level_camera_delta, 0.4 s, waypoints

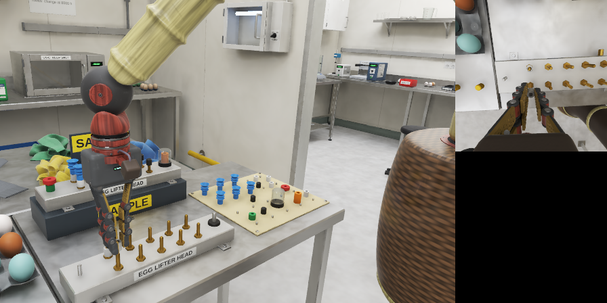R -191 369 581, 1 100 0, 76 -1 65, 13. Base. Camera 1319, 1 31 95, 100 -5 0

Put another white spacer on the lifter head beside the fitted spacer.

R500520500500500500487 B500500500
